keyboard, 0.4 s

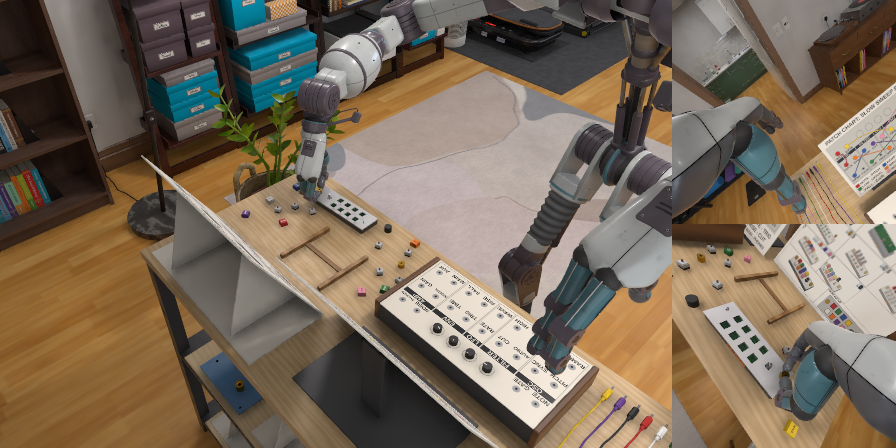R -57 912 1169, 9 98 18, -41 20 -89, 2, tips 24 41 133, 27 72 136, 9 54 85. L 263 453 369, 0 100 0, 86 0 51, 119, tips 22 14 152, 30 -130 154, 6 -130 154. Base. Camera 936, -1 66 75, 100 1 0

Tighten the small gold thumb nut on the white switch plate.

R> d1 w2 e31 x2 middle 0 0 -3
